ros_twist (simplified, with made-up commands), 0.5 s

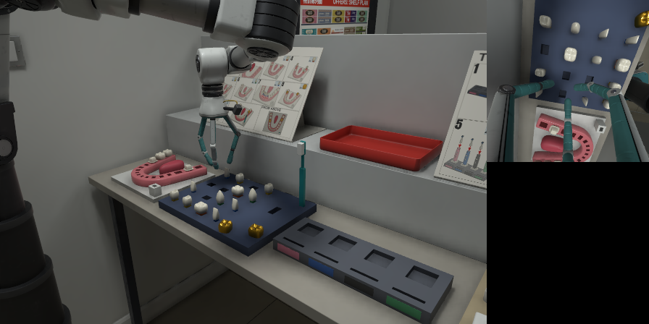R 461 -305 88, 1 0 -100, -73 69 -1, 39, tips 0 -38 199, 17 10 200, -17 10 200. Base. Camera -445 -721 466, 88 32 -36, 33 -94 -3

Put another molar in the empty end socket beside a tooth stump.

twist: {linear: {x: -0.041, y: -0.085, z: -0.105}, angular: {x: 0.01, y: 0.00, z: 0.50}}
gripper: {position: 0.039}
thumb: {thumb_x: 0.000, thumb_y: 0.000, thumb_z: 0.000}
index: {index_x: 0.000, index_y: 0.000, index_z: 0.000}
middle: {middle_x: 0.000, middle_y: 0.000, middle_z: 0.000}
cmd_vel: {linear: {x: 0.000, y: 0.000}, angular: {z: 0.000}}
